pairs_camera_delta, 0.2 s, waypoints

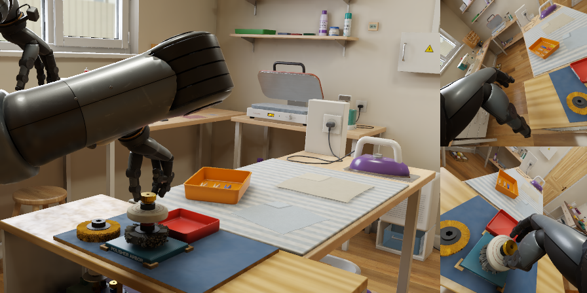R -155 98 1060, -5 98 18, 60 -12 79, 44, tips 17 16 123, 26 77 125, 6 77 125, -13 40 66. L -423 -144 1138, -5 98 19, -30 17 -94, 96, tips 17 13 122, 29 -106 123, 6 -107 125, -18 -107 121. Camera 1291, 4 -98 -19

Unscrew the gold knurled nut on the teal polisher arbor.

R: position x=+0 y=-1 z=+1 rotation rx=-1.4 ry=+26.6 rz=+4.5 grip=+1 thumb thumb_x=+0 thumb_y=+0 thumb_z=+0 index index_x=+0 index_y=+0 index_z=-1 middle middle_x=+0 middle_y=+0 middle_z=+0 ring ring_x=+0 ring_y=+0 ring_z=+0 | L: position x=+0 y=+0 z=+1 rotation rx=+0.0 ry=+0.0 rz=-0.1
